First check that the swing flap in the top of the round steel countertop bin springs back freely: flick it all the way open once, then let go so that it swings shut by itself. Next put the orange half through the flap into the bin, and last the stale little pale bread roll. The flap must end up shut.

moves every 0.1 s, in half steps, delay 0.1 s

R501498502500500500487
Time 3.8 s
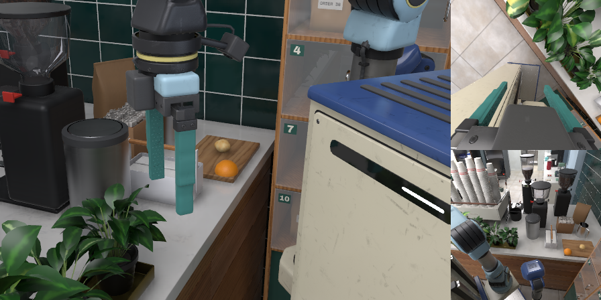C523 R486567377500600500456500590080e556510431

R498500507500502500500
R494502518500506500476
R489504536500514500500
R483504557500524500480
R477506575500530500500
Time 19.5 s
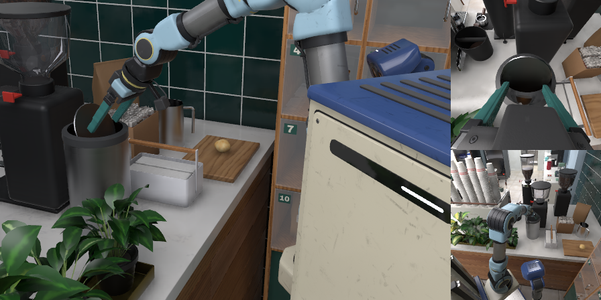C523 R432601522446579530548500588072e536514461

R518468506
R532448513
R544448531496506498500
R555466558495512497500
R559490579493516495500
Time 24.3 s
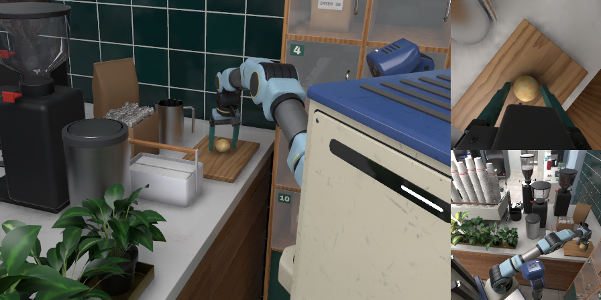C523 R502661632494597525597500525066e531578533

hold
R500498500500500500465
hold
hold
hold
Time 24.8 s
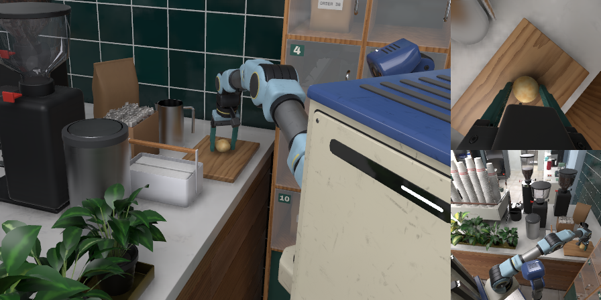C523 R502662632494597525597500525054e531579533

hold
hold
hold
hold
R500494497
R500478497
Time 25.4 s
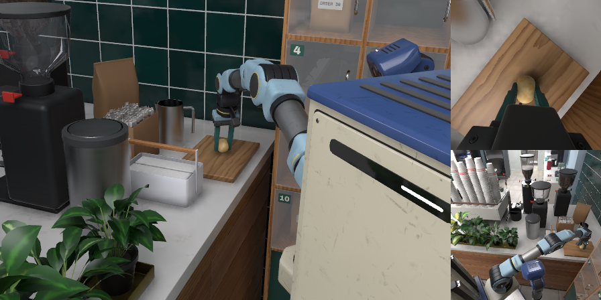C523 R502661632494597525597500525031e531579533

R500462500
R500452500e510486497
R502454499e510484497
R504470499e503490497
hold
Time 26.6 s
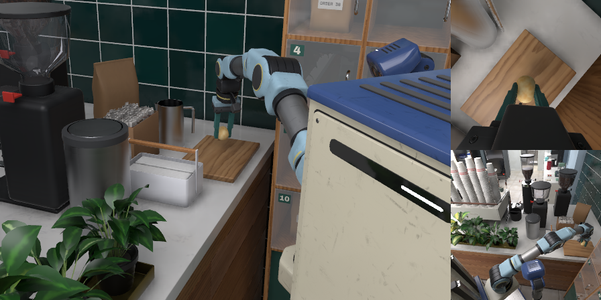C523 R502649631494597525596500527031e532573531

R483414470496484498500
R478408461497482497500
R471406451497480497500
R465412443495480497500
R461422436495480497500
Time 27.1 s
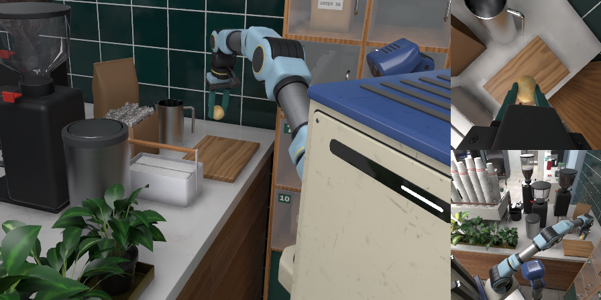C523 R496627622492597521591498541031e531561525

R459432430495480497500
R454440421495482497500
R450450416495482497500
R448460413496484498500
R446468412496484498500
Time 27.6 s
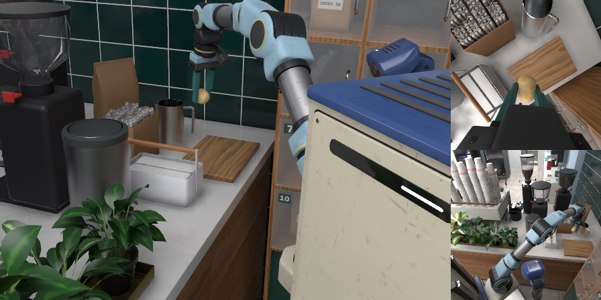C523 R484610602492599515582498557031e528545512

R447472409496484498500
R447474409496486498500
R447474409496486498500e494468458
R445474410495484497500e493474461
R445474410496484495500e489476459
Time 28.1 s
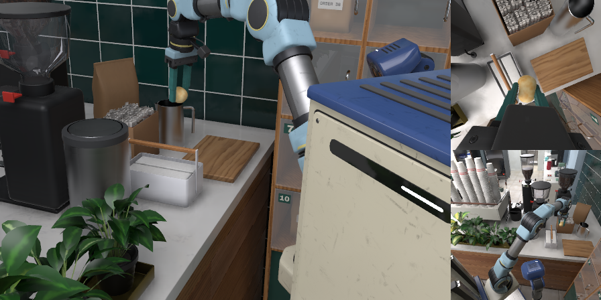C523 R469602578492599511573498568031e526533499

R445474410497484497500
R447474409496486498500
R447474409496486498500
R447474409496484498500
R447474409496484498500
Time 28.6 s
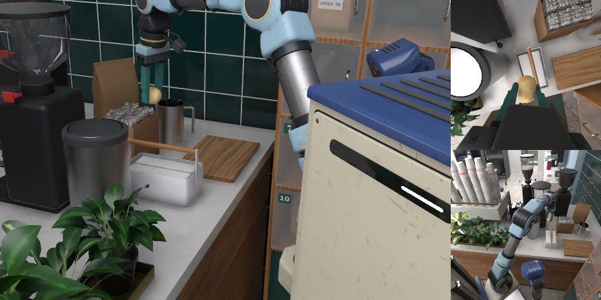C523 R454596554494600507563498578031e523527488

R445474410496486498500
R446480412496486498500
R451500418496486498500
R458524428497488497500
R470548449
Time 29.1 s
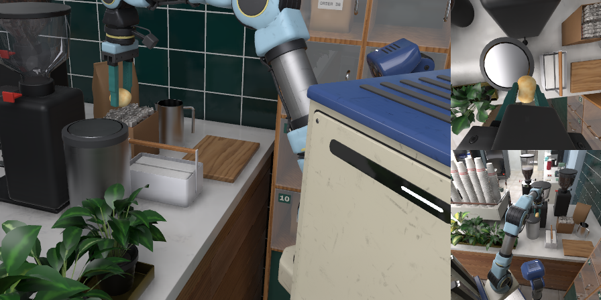C523 R440592530495600503551500586031e518525480

R483560467498498501500
R492566481498498501500
R493562485e493510511
R495548491e495508512
R498530494
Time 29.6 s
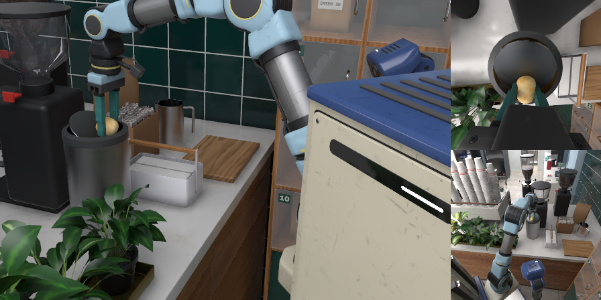C523 R434607521496600502548500588031e515526479

R500514497
hold
hold
hold
hold
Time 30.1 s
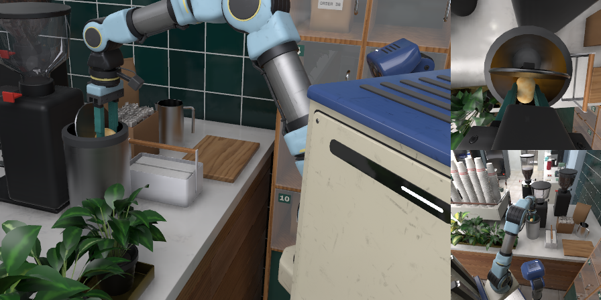C523 R434612520495600502548500588031e514527480

hold
hold
hold
R497502503500500500511
R494506505500500500523
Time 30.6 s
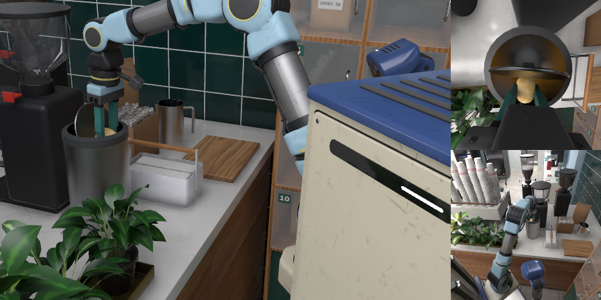C523 R434612520495600502548500588031e514527480

R493508504
R493508504
hold
hold
R502490499
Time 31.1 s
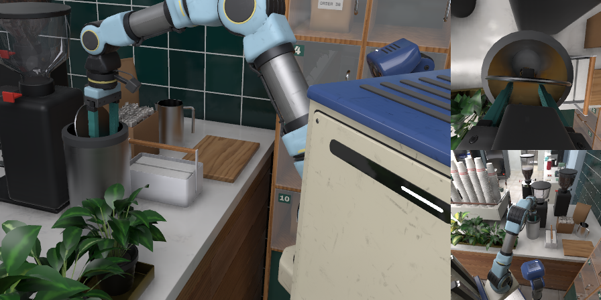C523 R432614522496600502548500588054e512528482

R502478499
R502460499
R504444499500500500504
R513426494
R524416488500500500514
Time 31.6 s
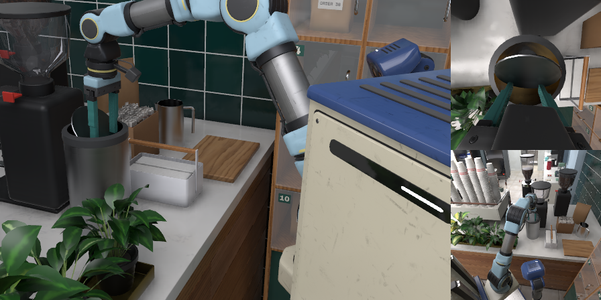C523 R432606521495600502548500588055e514527480

R537420479
R549430474500500500510
R549440474
R542452478500500500503
R528468484
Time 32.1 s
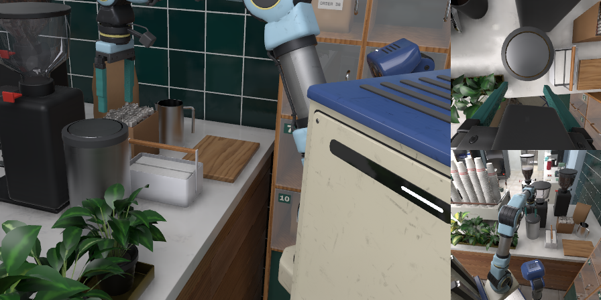C523 R442586516495600503548500588077e523519471

R518482490
R509492495
hold
hold
hold
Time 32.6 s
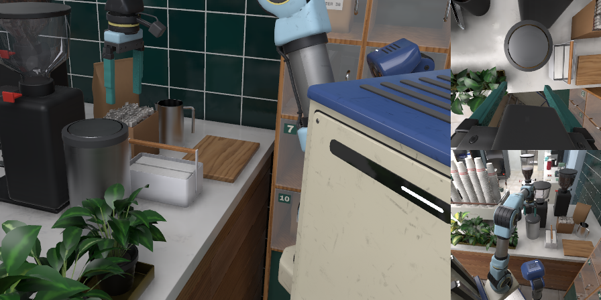C523 R447582514495600503548500588080e527517467

R500498500
hold
hold
hold
hold
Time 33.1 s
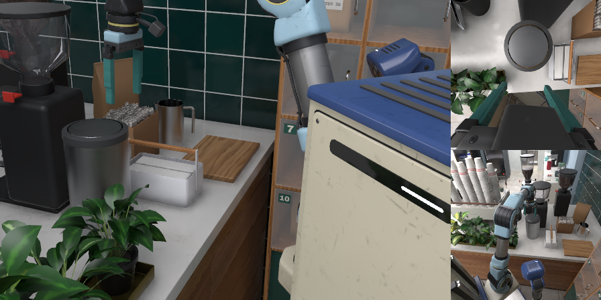C523 R447582514495600503548500588080e527517467

hold
hold
hold
hold
hold
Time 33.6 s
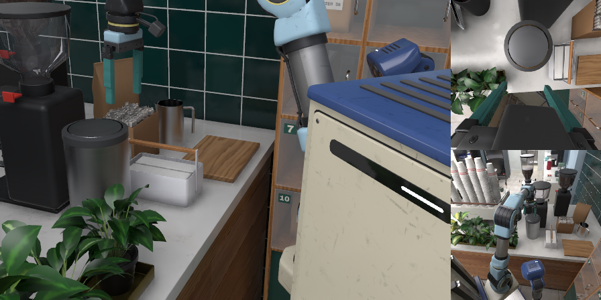C523 R447582514495600503548500588080e527517467

done
